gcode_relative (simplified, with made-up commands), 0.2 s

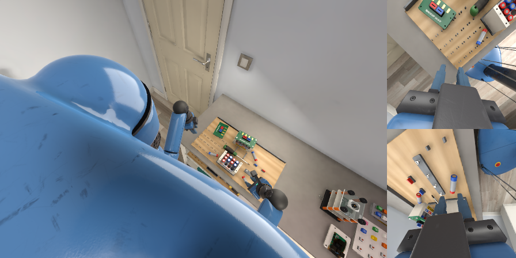R 358 -142 87, 28 27 -92, -95 20 -23, 30. L 378 294 156, 20 -25 -95, -79 -61 0, 30. Base. Camera 79 43 874, 36 32 -88, 66 -75 0

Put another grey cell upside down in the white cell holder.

T1 G91 G1 X-2.1 Y-11.9 Z-14.6 A5.1 B6.8 C-7.6 S29.5
